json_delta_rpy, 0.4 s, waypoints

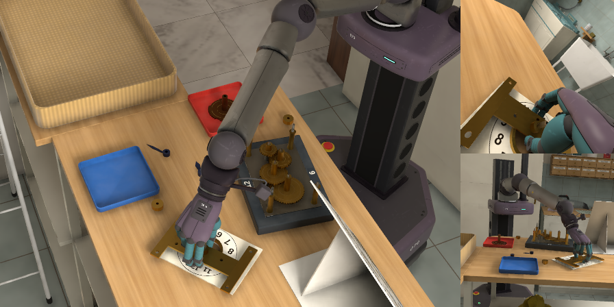R 829 134 20, 0 0 -100, 96 28 0, 37, tips 15 19 124, 24 72 125, 7 72 125, -10 40 61, -21 39 55. Camera 1488 802 1363, -50 -46 -74, -71 70 4

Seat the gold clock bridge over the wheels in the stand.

{"arm": {"position": {"x": 0.5, "y": -0.3, "z": 6.8}, "rotation": {"roll": 0.0, "pitch": -0.1, "yaw": 0.0}, "grip": 0.24, "thumb": {"thumb_x": 2.8, "thumb_y": 28.8, "thumb_z": -8.2}, "index": {"index_x": -1.4, "index_y": -13.9, "index_z": -3.2}, "middle": {"middle_x": -0.8, "middle_y": -15.0, "middle_z": -5.1}, "ring": {"ring_x": 0.0, "ring_y": 1.0, "ring_z": -3.7}, "little": {"little_x": -0.3, "little_y": 1.0, "little_z": -2.7}}}
